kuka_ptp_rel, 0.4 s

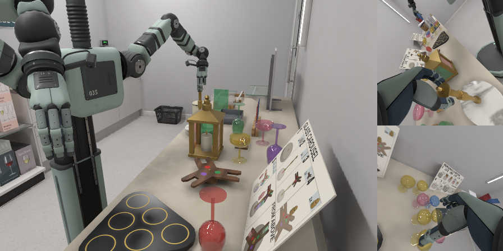R joints 157 50 37 110 73 -1 -13, 487 -362 349, 0 -1 -100, 87 -50 0, 81, tips 13 -10 103, 18 89 104, 3 90 105, -11 90 102. L joints 170 49 -84 83 -71 -64 -85, 211 563 253, 0 0 -100, -51 86 0, 38, tips 13 -13 105, 20 -64 105, 6 -64 105, -8 -36 47. Torso joints 815. Base. Camera 882 -578 513, -52 79 -33, 84 54 -1

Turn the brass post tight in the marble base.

R: PTP_REL {A1 -0.14, A2 -0.16, A3 0.05, A4 -0.08, A5 -0.05, A6 -0.02, A7 0.07}
L: PTP_REL {A1 -8.23, A2 -10.53, A3 -11.23, A4 21.46, A5 0.55, A6 34.84, A7 18.90}
L: GRIP(38.1)
L: SET_ring({ring_x 0.0, ring_y 1.1, ring_z 5.5})
